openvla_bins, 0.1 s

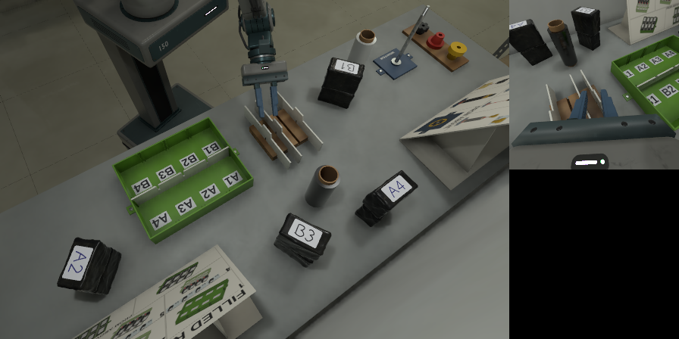R 35 -148 779, 12 98 18, -99 14 -10, 24. Camera 741, 3 -45 -89

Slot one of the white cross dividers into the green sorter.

139 121 130 128 121 115 56
